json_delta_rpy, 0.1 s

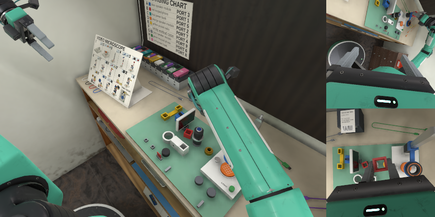R 581 -393 227, 49 -10 -87, -19 -98 0, 32. L 405 145 406, 13 -64 -76, -17 -77 62, 110. Camera 132 -470 651, 62 40 -68, 52 -85 -3

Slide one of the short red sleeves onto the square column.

{"right": {"position": {"x": 4.2, "y": -22.6, "z": 13.6}, "rotation": {"roll": 0.2, "pitch": 0.1, "yaw": -1.0}, "grip": 0.01}, "left": {"position": {"x": 0.0, "y": -0.3, "z": 0.0}}}
